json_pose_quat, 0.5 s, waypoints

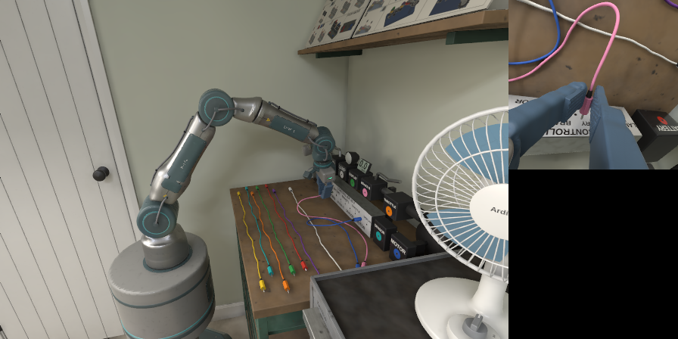R 647 85 77, 14 27 -95, -6 96 27, 11. Base. Camera 268 -860 568, 11 93 -35, 99 -14 -7
{"arm": {"position": [0.647, 0.085, 0.077], "rotation": [0.072, -0.019, 0.988, 0.136], "gripper": 0.011}, "base": [0.000, 0.000, 0.000]}

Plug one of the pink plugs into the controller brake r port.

{"arm": {"position": [0.666, 0.087, 0.040], "rotation": [0.075, -0.020, 0.988, 0.133], "gripper": 0.008}}
